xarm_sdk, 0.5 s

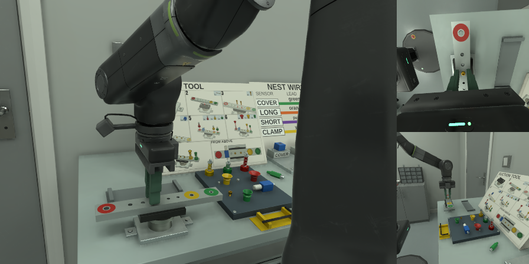R 480 84 84, 0 0 -100, 100 6 0, 17. Base. Camera 18 194 364, 88 -38 -29, -37 -92 7
arm.set_servo_cartesian([480.5, 84.3, 83.7, -179.9, 0.0, 93.4])
arm.set_gripper_position(133)
base.move(0.0, 0.0, 0.0)

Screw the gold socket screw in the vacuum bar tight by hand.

arm.set_servo_cartesian([479.5, 83.3, 83.7, -179.9, 0.0, 162.4])
base.move(0.1, -0.1, 0.0)
